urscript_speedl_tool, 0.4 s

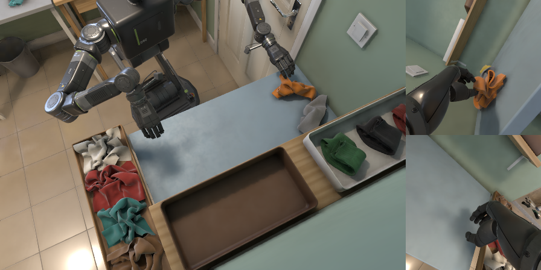R -204 886 416, 2 100 -3, 49 -4 -87, 30, tips 15 24 124, 21 69 125, 4 69 125, -12 70 122, -28 72 110. L 351 974 726, 54 64 -54, -1 65 76, 25, tips 15 -46 125, 21 -82 125, 4 -91 125, -12 -92 122, -27 -82 109. Base. Camera 1043, -3 92 40, 100 3 0

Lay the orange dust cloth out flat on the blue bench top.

speedl(in_tool([0.000, 0.000, 0.000, 0.00, 0.00, 0.00]), a=5) # right
rq_move(176) # right
set_thumb([0.000, 0.000, 0.000]) # right
set_index([0.000, 0.000, 0.000]) # right
set_middle([0.000, 0.000, 0.000]) # right
set_ring([0.000, 0.000, 0.000]) # right
set_little([0.000, 0.000, 0.000]) # right
speedl(in_tool([0.000, 0.000, 0.000, 0.00, 0.00, 0.00]), a=5) # left
rq_move(210) # left
set_thumb([0.000, 0.000, 0.000]) # left
set_index([0.000, 0.016, 0.000]) # left
set_middle([0.000, 0.016, 0.000]) # left
set_ring([0.000, 0.018, 0.000]) # left
set_little([0.000, 0.013, 0.000]) # left
set_base([0.000, 0.000, 0.000])
